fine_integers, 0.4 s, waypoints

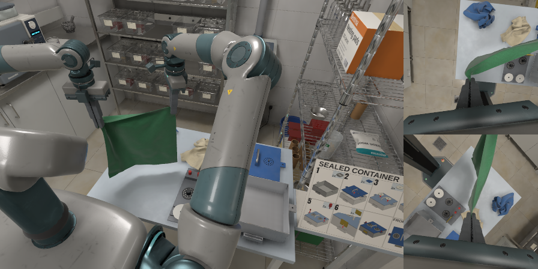R 624 10 374, -1 9 -100, 82 56 5, 2. L 467 238 372, 0 0 -100, 25 -97 0, 3. Base. Camera -52 -285 912, 71 19 -68, 27 -96 2
62357,1003,37350,-14395,-27324,-1228,193,46731,23838,37247,-31163,-3901,-2,257,0,0,0

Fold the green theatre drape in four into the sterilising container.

64059,854,37150,-12040,-28399,-1760,224,44242,21589,37247,-30929,-5467,7,419,2,-16,0
